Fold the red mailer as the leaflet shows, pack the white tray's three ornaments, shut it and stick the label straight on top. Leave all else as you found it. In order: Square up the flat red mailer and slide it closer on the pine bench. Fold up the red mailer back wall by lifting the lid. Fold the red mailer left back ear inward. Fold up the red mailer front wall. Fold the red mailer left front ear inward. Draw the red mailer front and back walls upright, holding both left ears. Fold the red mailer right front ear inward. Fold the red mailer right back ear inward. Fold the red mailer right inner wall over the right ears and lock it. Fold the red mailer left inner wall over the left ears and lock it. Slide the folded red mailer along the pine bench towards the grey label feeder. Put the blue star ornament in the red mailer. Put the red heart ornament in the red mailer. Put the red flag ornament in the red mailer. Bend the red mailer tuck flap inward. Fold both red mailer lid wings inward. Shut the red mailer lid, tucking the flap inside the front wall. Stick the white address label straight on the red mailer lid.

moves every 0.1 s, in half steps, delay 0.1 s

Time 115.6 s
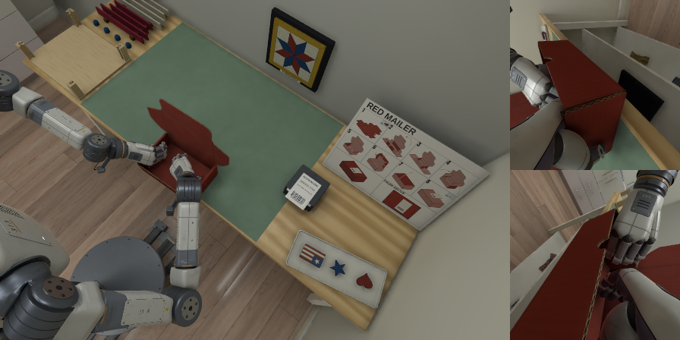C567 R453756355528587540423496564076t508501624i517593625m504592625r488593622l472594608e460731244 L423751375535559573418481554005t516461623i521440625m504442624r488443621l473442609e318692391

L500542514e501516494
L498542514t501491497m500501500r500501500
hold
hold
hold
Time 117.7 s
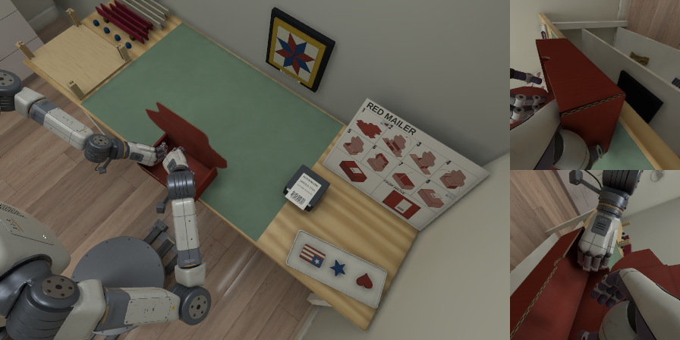C567 R452736350529588537425497566048t515515625i521579626m504578626r488580622l473581610e466726245 L423752375534560572418482554004t513461623i520442625m504443624r487445621l473444608e318693391

R500498498
R499494494500504500500 L500504500
R505480478500512498500 L500506500500498500500
R513468461500522496500 L500504502t504470485r501503499
R531466441501534492500 L508504513500500500500
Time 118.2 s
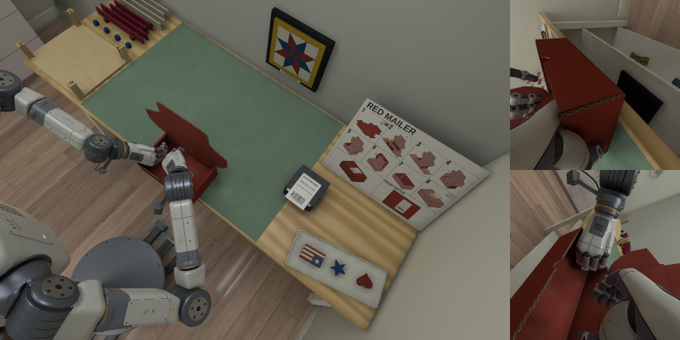C567 R453733348531588536428497569048t515515625i521579626m504578626r488580622l473581610e467725244 L423752375534560572418482554004t513461623i520442625m504443624r487445621l473444608e318693391

R547476429501542492500 L522504531500502500500
R564486419501548490500 L533502546502504500500
R579492415503548490500e493488408 L538502553
R586496412503548490500 L538504551502504498500
R590498412501546490500 L537502555502504498500
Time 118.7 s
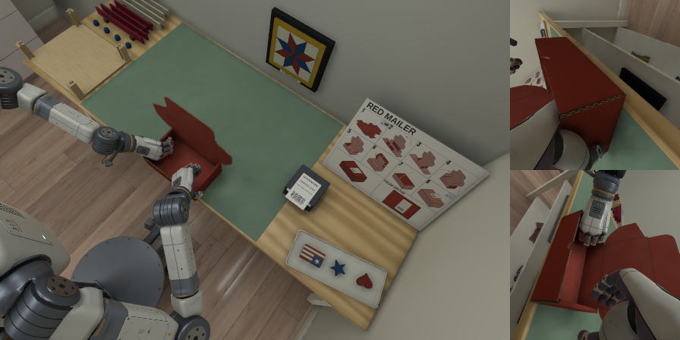C567 R467728330548584524456500590048t515515625i521579626m504578626r488580622l473581610e468723228 L429753382535561571419482556004t513461623i520442625m504443624r488445621l473444608e321690391

R591498415501546490500 L538502553502504498500
R593498419501542492500 L538502553502504498500
R593500417501542492500e479478427 L527502540
R595500417501540492500e474484436 L515502526
R593502417501540492500
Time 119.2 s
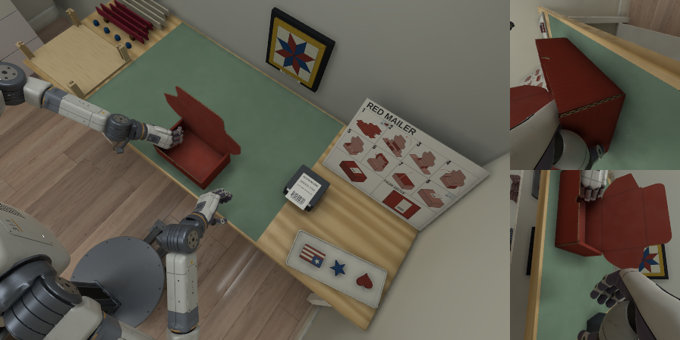C567 R489727309559581506490500600048t515515625i521579626m504578626r488580622l473581610e465716208 L436753392538561570421482559004t513461623i520442625m504443624r488445621l473444608e326686392

R593502417499540492500
R595502417499540492500
R597504417499540492500
R595506417501538492500
R595508417501538492500
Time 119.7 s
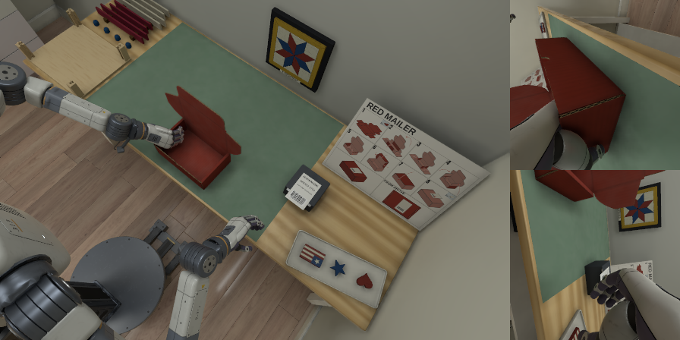C567 R511727288562577486522499597048t515515625i521579626m504578626r488580622l473581610e458715197 L436753393538561570421482559004t513461623i520442625m504443624r488445621l473444608e327686392

R595508417501538492500
R597510417501540492500
R597512419501540492500
R597516419501538492500
R598518422501536492500 Lt503470485r500504498
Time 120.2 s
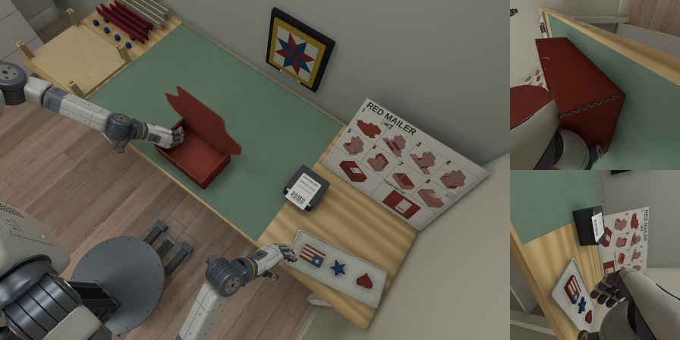C567 R533730268559574468551496586048t515515625i521579626m504578626r488580622l473581610e453717194 L436753393538561570421482559004t513461623i520442625m504443624r488445621l473444608e327686392

R598522422501536492500
R589524433501530492500
R576530443499524494500
R560548457499518496500
R550572468500514496500
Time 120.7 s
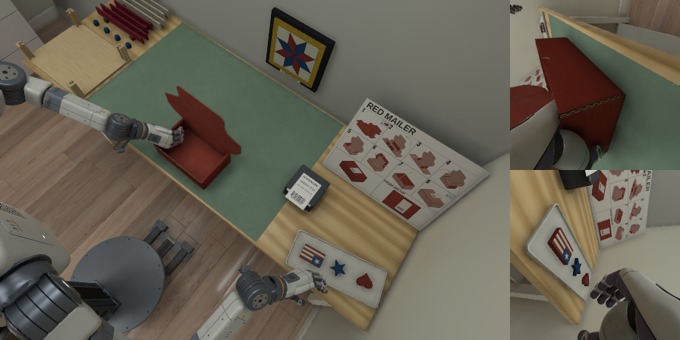C567 R554735250554571454571492570048t515515625i521579626m504578626r488580622l473581610e455719198 L436753393538561570421482559004t513461623i520442625m504443624r487445621l473444608e327686392

R533568480500508498500
hold
R504508499
hold
hold
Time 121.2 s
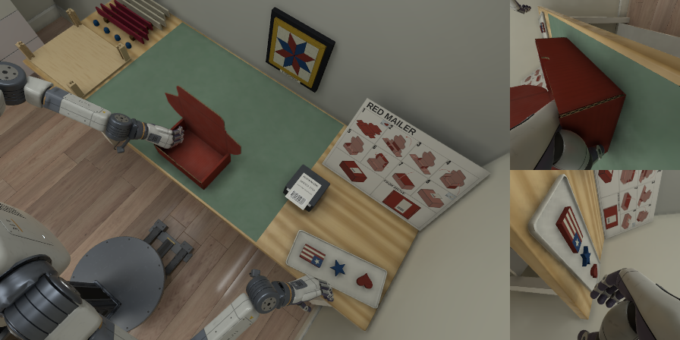C567 R559745246552570452574491567048t515515625i521579626m504578626r488580622l473581610e454722201 L436753393538561570421482559004t513461623i520442625m504443624r487445621l473444608e327686392

hold
hold
R498498500
R498496498 Lt502470485
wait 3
B501500500
B509500500
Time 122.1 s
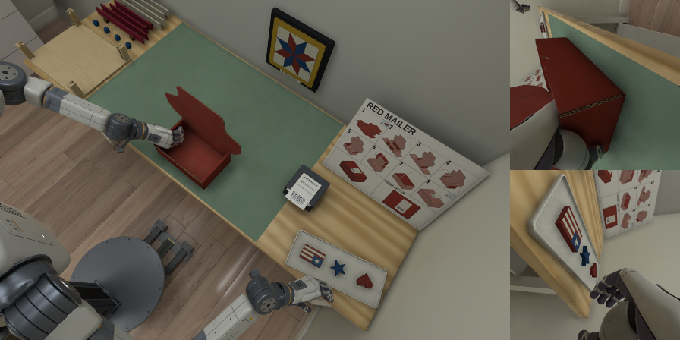C567 R559744246552570452574491567048t515515625i521579626m504578626r488580622l473581610e454722201 L436753393538561570421482559004t513461623i520442625m504443624r487445621l473444608e327686392

B524500500
B540500500
B552499500
B557499501
B555500501
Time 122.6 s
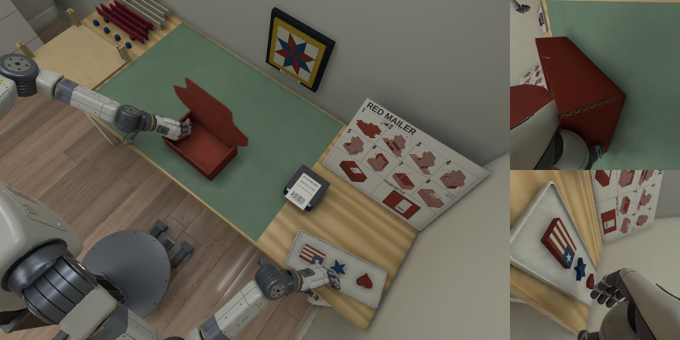C567 R567744257552570452574491567048t515515625i521579626m504578626r488580622l473581610e462722212 L445753403538561570421483559004t513461623i520442625m504443624r487445621l473444608e335686403

B546500500
B531499500
B513500500
hold
hold
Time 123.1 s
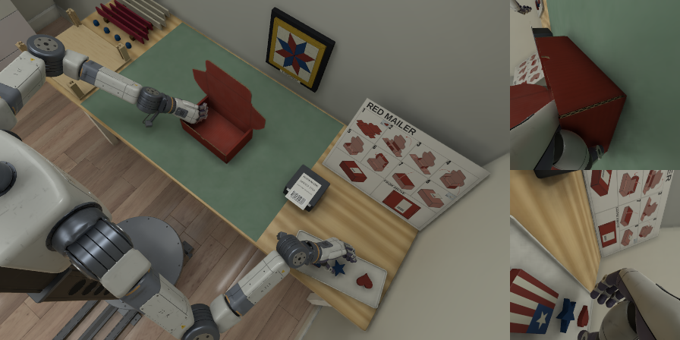C567 R580745274552570452574492567048t515515625i521579626m504578626r488580622l473581610e475722229 L457753420538561569421482559004t513461623i520442625m504443624r487445621l473444608e347686420

hold
hold
hold
hold
hold
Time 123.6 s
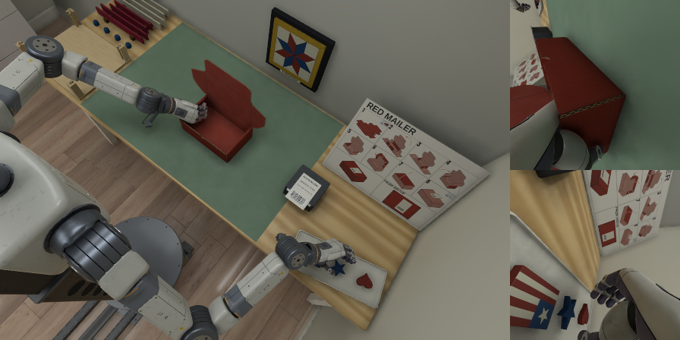C567 R579744273552570452574491567048t515515625i521579626m504578626r488580622l473581610e474722228 L456753420538561570421482558004t513461623i519442625m504443624r487445621l473444608e346686419

R508512497500502500500 L500500500500500500500t500484494i501508497m501504498r501502499
R517524496500504500500 Lt501500500i500501500m500501500r500501500
R517542496 Lt500502500i500498500m500498500r500498500l500498500
R508548499 Lt500504500i499496500m499496500r499496500l500495500
R500548500 Lt500510500i500490500m500491500r500492500l500491500
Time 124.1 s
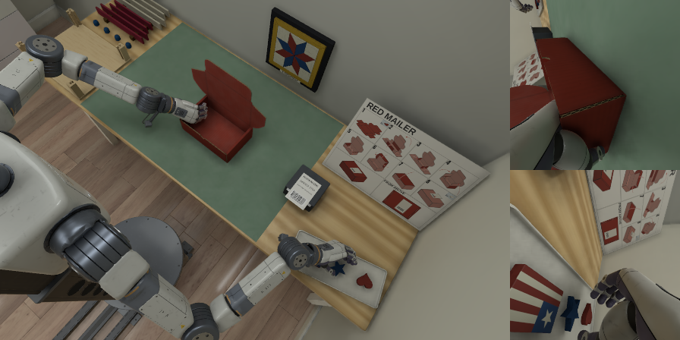C567 R582748273551571451575491566048t515515625i521579626m504578626r488580622l473581610e475723230 L456753420537562569421482558007t513464624i520441625m504442625r487445621l473444608e347686419

R498536500 Lt501511500i501490500m500491500r500490500l500491501
R500520500 Lt502511501i501495501m501494501r501491501l499491501
Li501500501
Lt501500500
R500504500t501506500i500495500m500494500r500495500l500497500 Ll500498500
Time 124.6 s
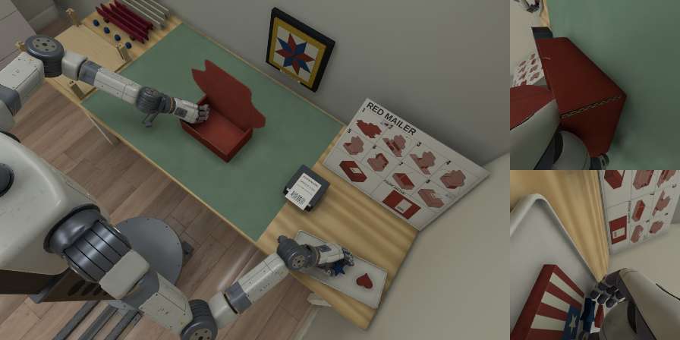C567 R582755273551570451575491566048t514515625i521579626m504578626r488580622l473581610e473725232 L456752420537561570421482558029t514476624i520431626m504433625r488433621l473432609e347686419

Lt500497500l500499500
Ri500495500r500495500l500497500
Rt501505500i500494500m500494500r500495500l500497500
Rt501505500i500494500m500494500r500494500l500497500
Ri500494500m500494500r500494500l500497500
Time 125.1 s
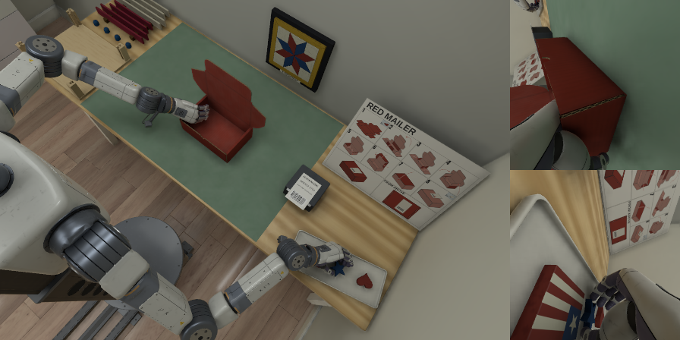C567 R582755273551570451575491566037t514521625i521574626m504572626r488574622l473577610e473725232 L456753420537561570421482558026t515474624i521433626m504433625r488432622l472430609e347686419

Rt501505500i500493500m500494500r500494500l500497500
Rt501505500i500493500m500494500r500494500l500496500
Rt501505500i500493500m500494500r500494500
Rt500505499i500492499m500494499r500494500l500496500
Rt500503499i500496499m500499499r500493500l500490500
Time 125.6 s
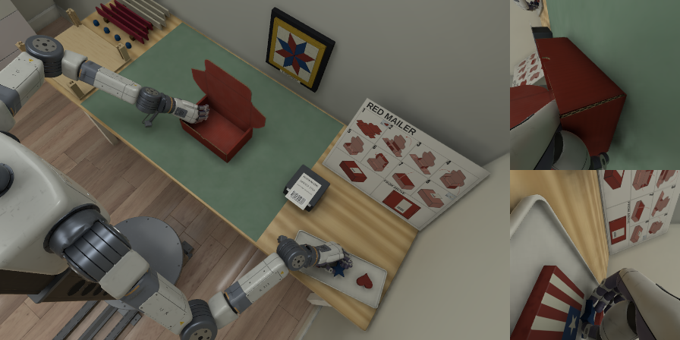C567 R582755273552570451575491566023t515527625i520568626m504563626r488564622l473572610e473725232 L456753420537561570421482558026t515474624i521433626m504433625r488432622l472430609e347686419

Rt501508498i500495498m500499499l500488500
Rt501513497i500493498m500498499
Rt501513497
R500502500m500497499 L500498500t500502500i500498500m500498500r500498500l500498500
R500490500i500492498 L497482496500504498500
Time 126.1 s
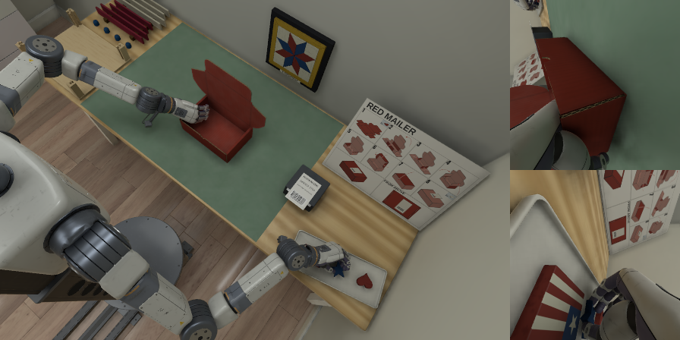C567 R582755273552570451575491566021t515528624i520566626m504562625r488557622l473560610e473725232 L456753420537561570421482558026t515474624i521433626m504433625r488432622l472430609e347686419

R500470498 L493464491500508496500
R500440498t501510498i500493498 L488446484497508496500
R500422500t501504499r500499500l500499500 L480438479491506495500
R500438500t501503499 L467426474482502498500
L459422473476498499500
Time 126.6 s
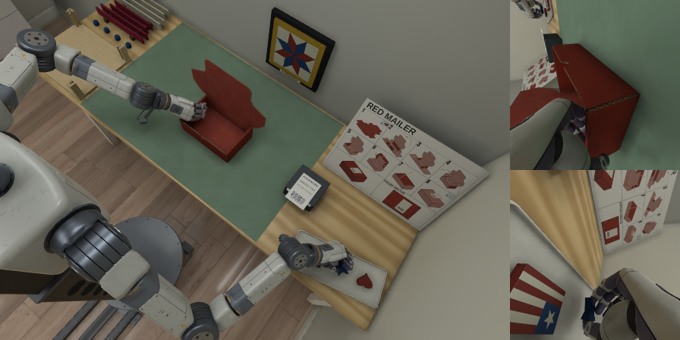C567 R582746273551570451575491566017t514530624i521566626m504559624r488557622l473559610e475722229 L454744417542562567423485562030t515476624i521431626m504431625r488430622l473428609e342680421

Ri500494499 L468442480480496501500
R500500500i500495499 L485474490
hold
hold
hold
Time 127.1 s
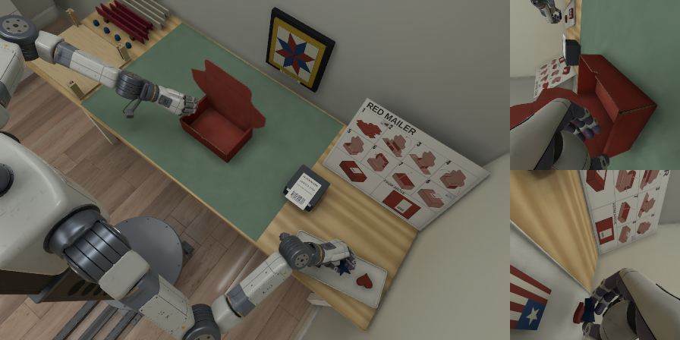C567 R581742273551571451575491566018t514529624i521565626m504559624r488556622l473559610e476721229 L449734413541569559422493562030t515476624i521431626m504431625r488430622l473428609e336671422

hold
hold
R500500498 L498498498
hold
L498498498
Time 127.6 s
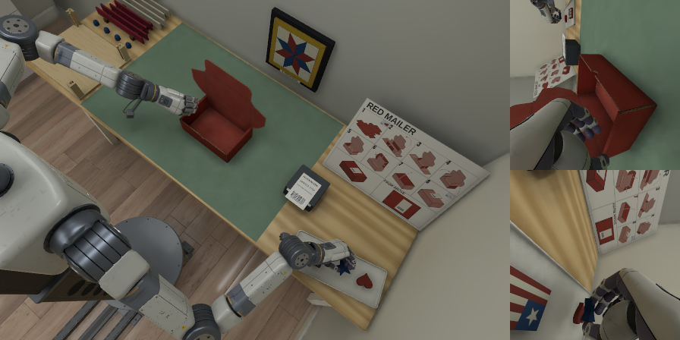C567 R581742273551570451575491566018t514529624i521565626m504559624r488556622l473559610e476721229 L449734413541569559422493562030t515476624i521431626m504431625r488430622l473428609e336671422

hold
Rt502505499
hold
R496490503 L494498501496498498500
R480458512500498500500 L477494507487492494500
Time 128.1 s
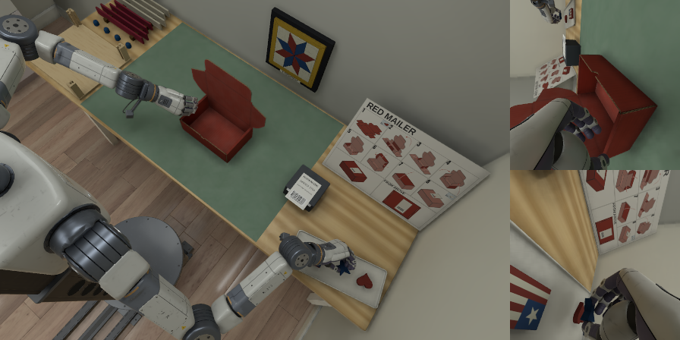C567 R582742272551570451575491566018t515529624i521565626m504559624r488556622l473559610e476721229 L448733413541569559422493562030t515476624i521431626m504431625r488430622l473428609e336671422

R465432524 L458488515477484489500
R451436536500496500500 L447486520471478486500
R444458547500494500500t501506499 L445488521471476486500
R431476566500490500500 L449492522471474488500
R421482581500488500500t501505499 L453494522473474491500
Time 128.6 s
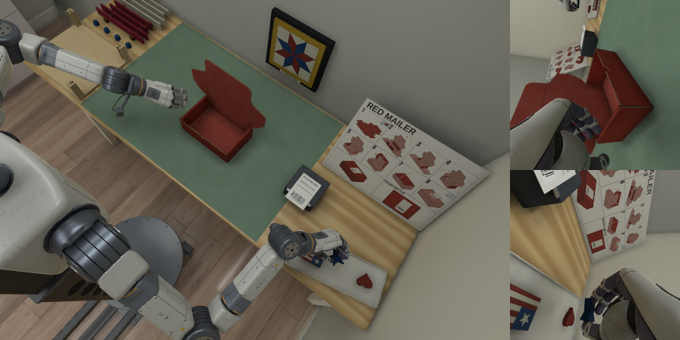C567 R572731280553570453573491568018t515529624i521565626m504559624r488556622l473559610e476720228 L438731416539576551414511550030t515476624i521431626m504431625r488430622l473428609e323674421

R416486594500488500500 L455498525473472491500
R417488600500488500500e510514532 L455500525473470493500
R419490603500488502500 L456504527474470495500
R421492601500488502500 L459506525474470495500
R423494601500488502500 L459510525476468495500
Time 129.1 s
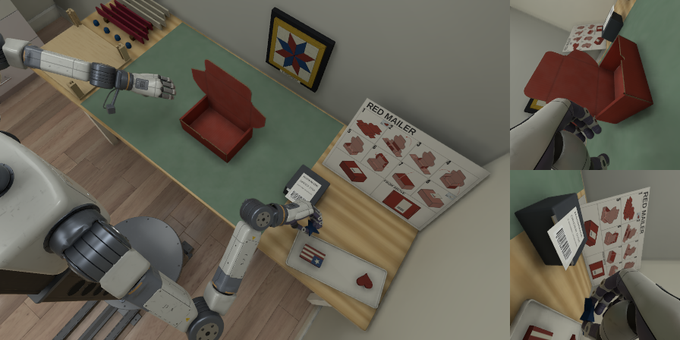C567 R553728303558570458565491575018t515529624i521565626m504559624r488556622l473559610e477723233 L427731422533584542406525524030t515476624i521431626m504431625r488430622l473428609e310678417

R423496603500486500500 L459514525476468495500e466510484
R421496603500486500500 L461516525478468497500e471506486
R421498601500486500500 L469516524480472498500
R421498601500486500500 L480512516488480499500
R421500601500486500500
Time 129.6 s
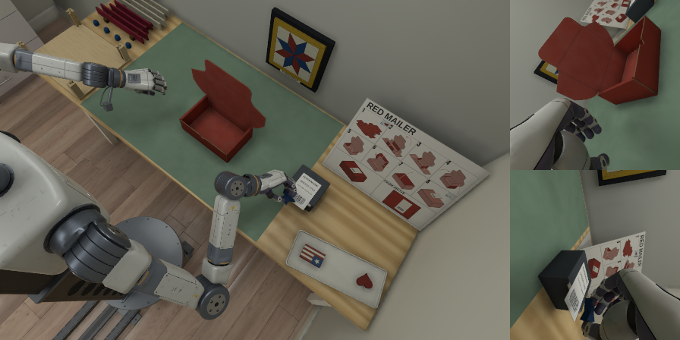C567 R534727327562570465557491582018t515529624i521565626m504559624r488556622l473559610e479729249 L418735427527590534405530496030t515476624i521431626m504431625r488430622l473428609e302680413

R419500601500488502500
R417500598500488502500
R417500598500488500500
R417502597502488500500
R417502598502488500500
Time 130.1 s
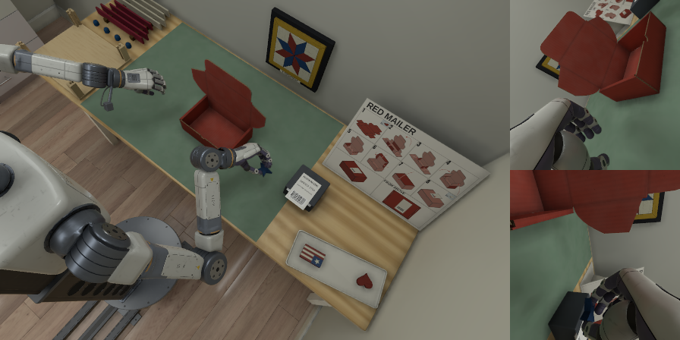C567 R515727351565570471548492587018t515529624i521565626m504559624r488556622l473559610e476735271 L418735427526591534405530494030t515476624i521431626m504431625r488430622l473428609e301681413

R417500598500488502500
R417500598500486500500
R417500600500486500500
R417502598500484500500e466494578
R417502597500484500500e466490576
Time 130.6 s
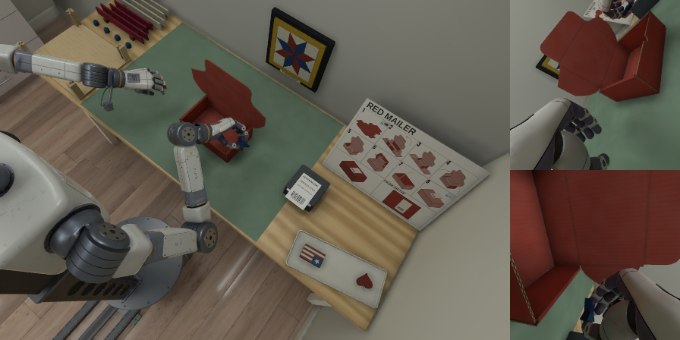C567 R496727374568570478539491592018t515529624i521565626m504559624r488556622l473559610e468736292 L418735427526590534405530494030t515476624i521431626m504431625r488430622l473428609e301681413

R418502593502482500500e465488568
R420506589502480500500e464490562
R426514579500478500500e468492546
R437526565500480500500
R456534549500482500500
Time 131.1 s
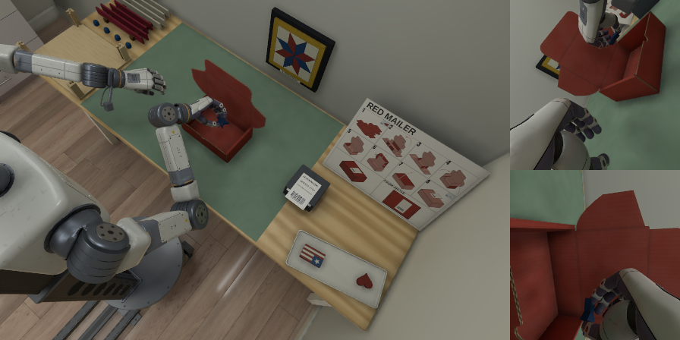C567 R477729396570570488524492597018t515529624i521565626m504559624r488556622l473559610e460734308 L418735427526590534405530494030t515476624i521431626m504431625r488430622l473428609e301681413

R473546537502486502500t501506499i500494499
R490568529500488502500t501505499i500495499
R499588524500492500500
R502596514
R501586506502498500500
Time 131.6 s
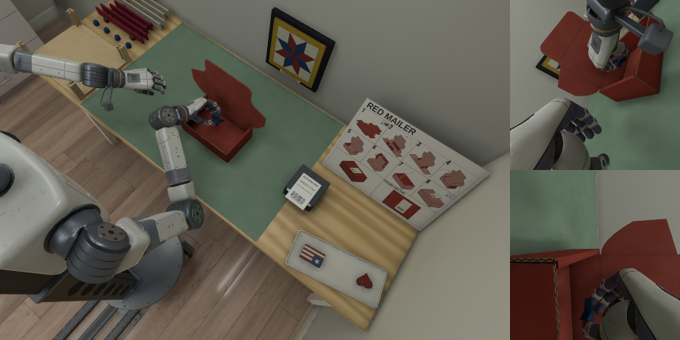C567 R473743404571570495515492598018t515529624i521566626m504559624r488556622l473559610e456735308 L418735427526590534405530494030t515476624i521431626m504431625r488430622l473428609e301681413

R500566500
R500540498t501503499i500496499
R500520498t500501500i500499500
R500506500t500498500i500502500m500502500r500502500l500502500
Rt500497500i500504500m500504500r500504500l500504500
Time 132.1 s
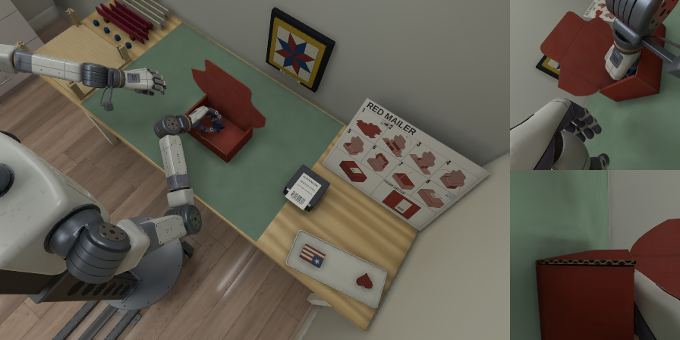C567 R473755404571570496515491599019t515528624i521566626m504559624r488556622l473559610e455738304 L418735427526590534405530494030t515476624i521431626m504431625r488430622l473428609e301681413

Rt500494500i500507500m500510501r500509500l500509500
Rt500492500i500508500m500512501r500512500l499515500
Rt500494500i500505499m500510500
Rm500506500r500510500l500509500
hold
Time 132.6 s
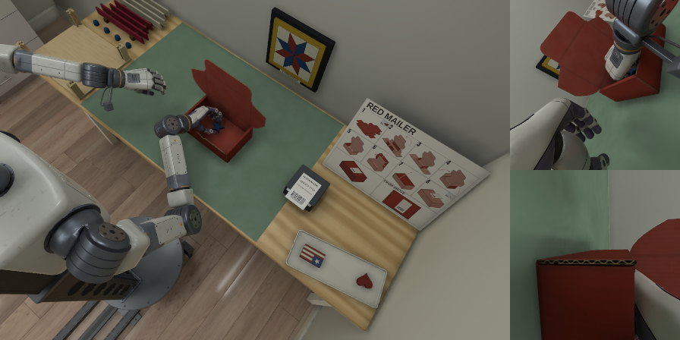C567 R473755404571570496515491599038t515520624i521574626m504572625r488569622l472574610e455738304 L418735427526590534405530494030t515476624i521431626m504431625r488430622l473428609e301681413

hold
hold
hold
R500472500
R500440500
R500410496e515482524
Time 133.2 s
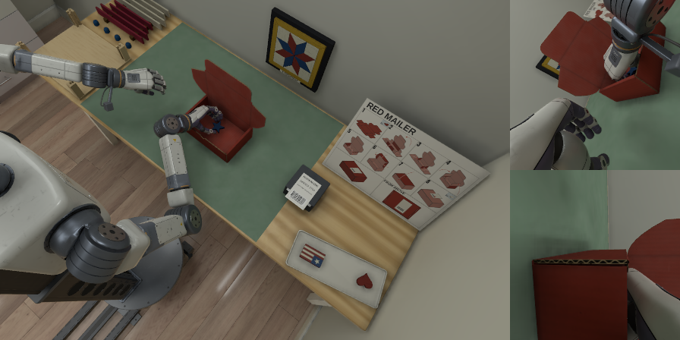C567 R473752404571570496515491599039t515520624i521574625m504574625r488574622l473576610e455738304 L418735427526590534405530494030t515476624i521431626m504431625r488430622l473428609e301681413

R499404490500504502500t500494500i500506500m500506500r500506500l500506500e515480526
R502412482501508504500t500489500i500511500m500512500r500511500l500509500
R507426475503512508500
R525440461505518511500l500505500
R543454449506524513500m500502500l500503500
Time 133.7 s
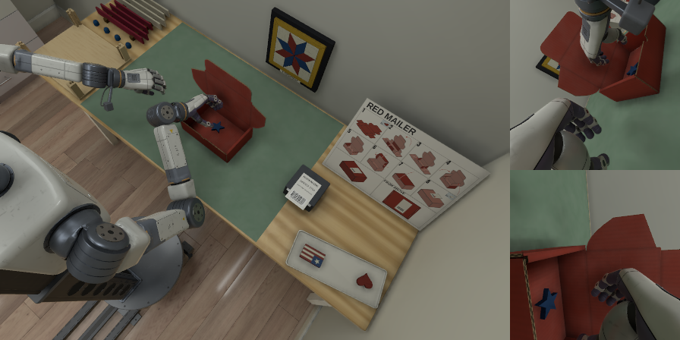C567 R473732400568573493520490597059t515510624i521584625m504584625r488584622l473585610e457734309 L418735427526590534405530494030t515476624i521431626m504431625r488430622l473428609e301681413

R563470435506526515500
R572484426506524515500
R581492415506522513500
R588496408507522511500l500501499e547506433
R591498404507520511500e552502426
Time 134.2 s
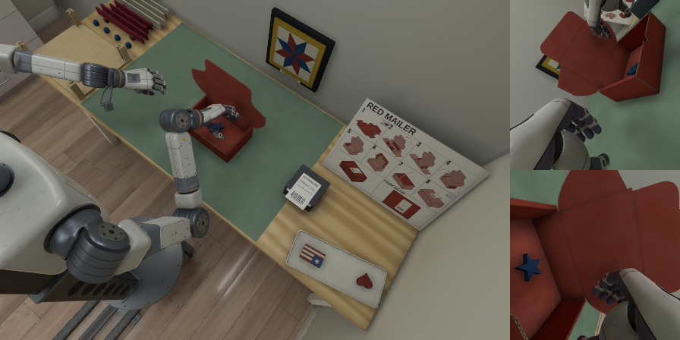C567 R489727383557581486539488591061t515509624i521585625m504585625r488585622l473587610e461736303 L418735427526590533405530494030t515476624i521431626m504431625r488430622l473428609e301681413

R590498406505518511500l499500500e548500425
R590500406505516511500
R590498406503516508500 L500500500
R590498406503514506500
R590498406503514506500
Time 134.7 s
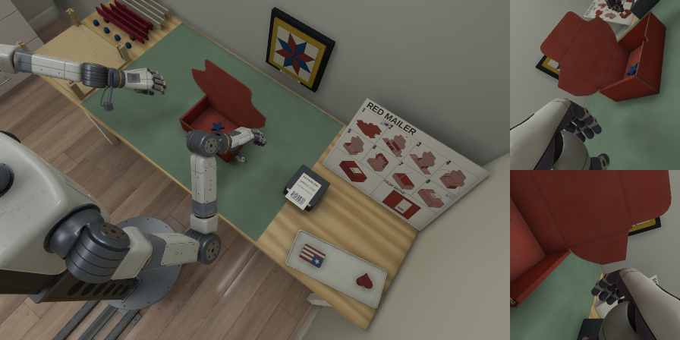C567 R510727361548586482553488584062t515509624i521585625m504585625r488585622l472588610e471736285 L418735427526590534405530494030t515476624i521431626m504431625r488430622l473428609e301681413

R590500406503512508500
R590498406503512508500
R590498406503514506500
R591500404503514506500
R591500404505514509500
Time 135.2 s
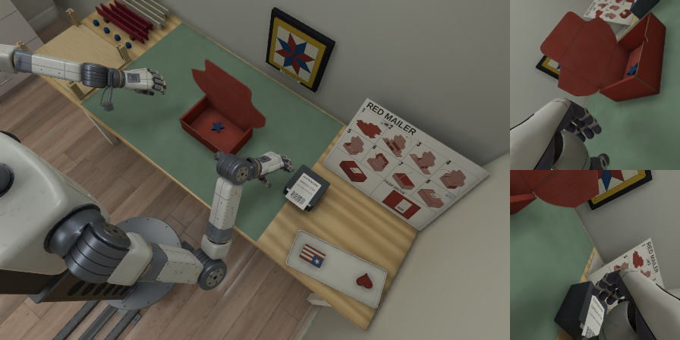C567 R531727339540589480562489578062t515509624i521585625m504585625r488585622l472587610e476734268 L418735427526590534405530494030t515476624i521431626m504431625r488430622l473428609e301681413

R589500404505514509500
R587500404505514509500
R587502404503514508500
R587502402503516508500
R587504402503516506500
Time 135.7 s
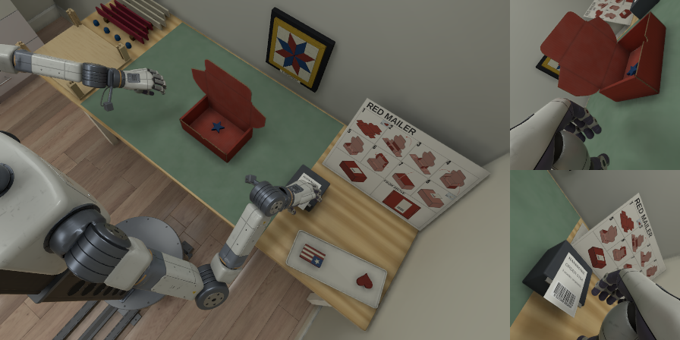C567 R551727316531593479571492570062t515509624i521585625m504585625r488585622l472587610e479730255 L418735427526590534405530494030t515476624i521431626m504431625r488430622l473428609e301681413

R585506402503514506500
R585508402505514507500
R585508402505514509500
R587510402505514509500
R589510402503514506500
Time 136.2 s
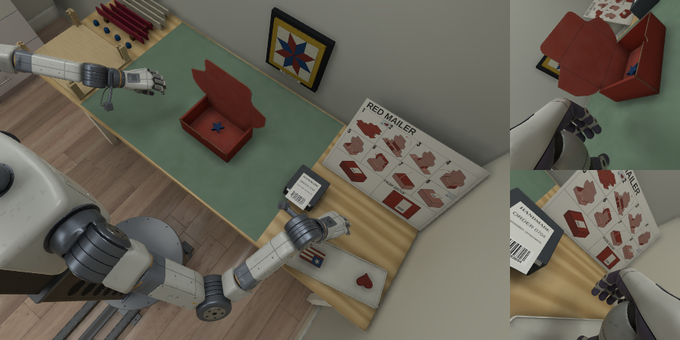C567 R571729293522595480579495561062t515509624i521585625m504585625r488585622l472587610e483725248 L418735427526590534405530494030t515476624i521431626m504431625r488430622l473428609e301681413

R589514404503514506500
R590518406503514506500
R590522412503514508500
R582526426503512506500
R570532440501510504500
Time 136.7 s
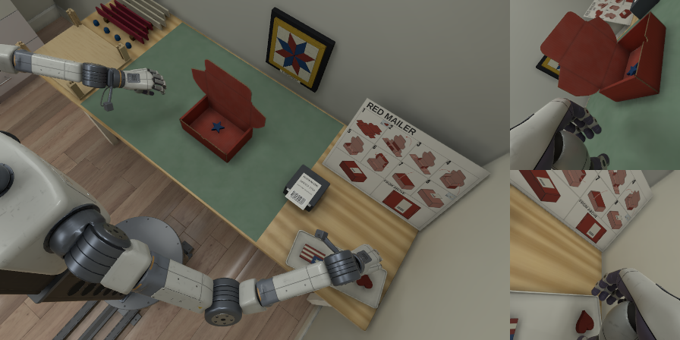C567 R592733271513597481586498551062t515509624i521585625m504585625r488585622l472587610e491715246 L418735427526590534405530494030t515476624i521431626m504431625r488430622l473428609e301681413

R556554457502508502500
R544570467502506502500
R527560481500504502500
R513530494
hold
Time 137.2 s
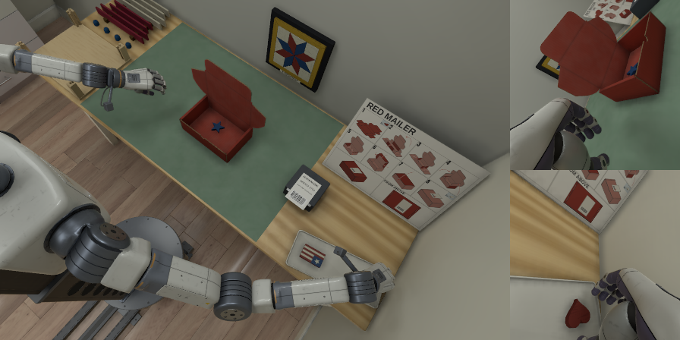C567 R602745262509598482589500546062t515509624i521585625m504585625r488585622l472587610e497708249 L418735427526590534405530494030t515476624i521431626m504431625r488430622l473428609e301681413

hold
hold
hold
hold
R502500502
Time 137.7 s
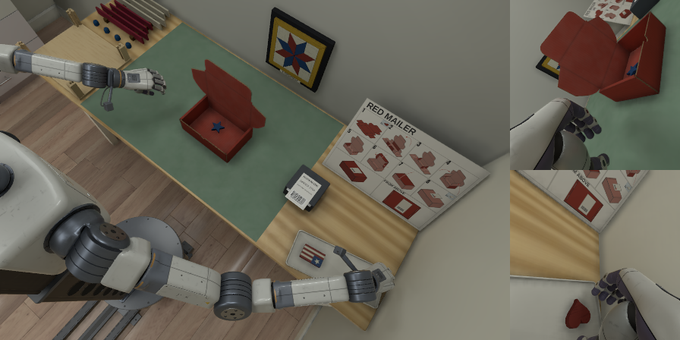C567 R602745262509598481589500546062t515509624i521585625m504585625r488585622l472587610e497708249 L418735427526590534405530494030t515476624i521431626m504431625r488430622l473428609e301681413

hold
hold
hold
R502530498502498500500
R504556499
R504564500500498500500
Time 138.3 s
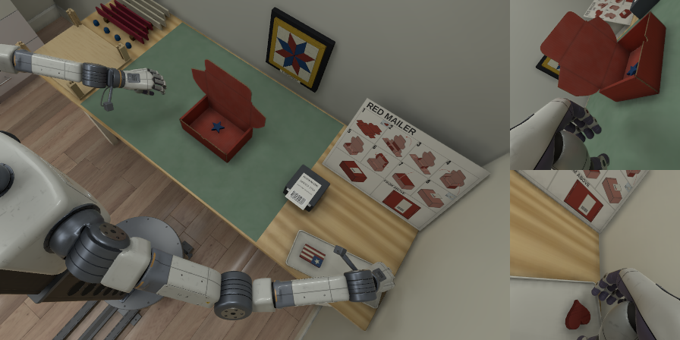C567 R603746262510598482588500547062t515509624i521585625m504585625r488585622l472587610e498708250 L418735427526590534405530494030t515476624i521431626m504431625r488430622l473428609e301681413

R504544500
R500522498
hold
R498506500500500500500
Rt500505500i500494500m500495500r500495500l500496500
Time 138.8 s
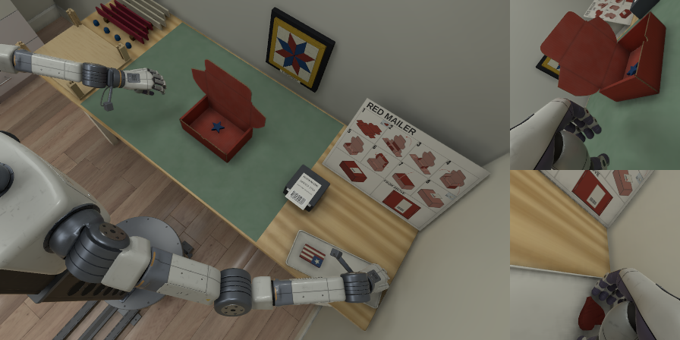C567 R603755262510598482588500547062t515509624i521586625m504585625r488585622l472587610e497710251 L418735427526590534405530494030t515476624i521431626m504431625r488430622l473428609e301681413

R500504500
Rt500505500m500495500
Rt500504500i500494500m500495500r500495500l500497499
Rt500504500m500495500r500495500l500497500
Rt500504500i500495500m500495500r500495500l500496500
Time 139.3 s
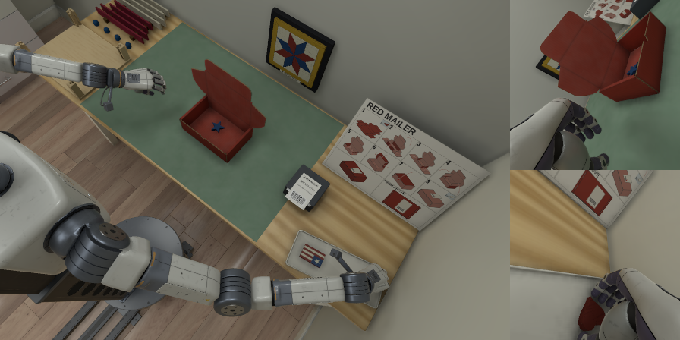C567 R603755262511598482588499547052t515514624i521582625m504580625r488580622l472583610e497710251 L418735427526590534405530494030t515476624i521431626m504431625r488430622l473428609e301681413

Rt500504500i500495500m500495500r500495500l500495500
Rt500504500m500495500r500494500
Rt500504500i500495500m500495500r500494500l500496500
Rt500499500i500495500m500501500r500494500l500495500
Rm500501500r500494500l500495500
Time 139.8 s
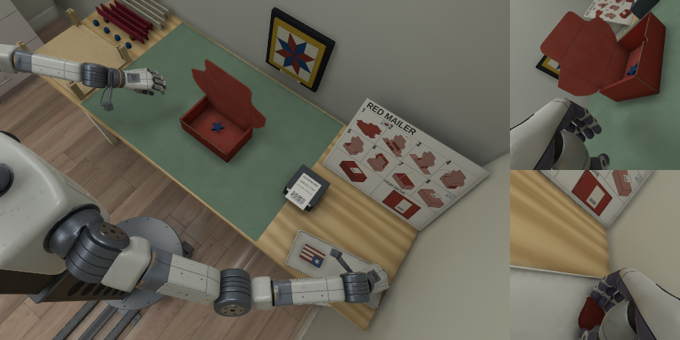C567 R603755262511598482588499547043t515518625i521578625m504573626r488571622l472576609e497710251 L418735427526590534405530494030t515476624i521431626m504431625r488430622l473428609e301681413

Ri500496501r500494500l500495500
Ri500495500r500494500l500495500
Rr500494500l500495500
Ri500493500r500499499l500495500
Rl500495500
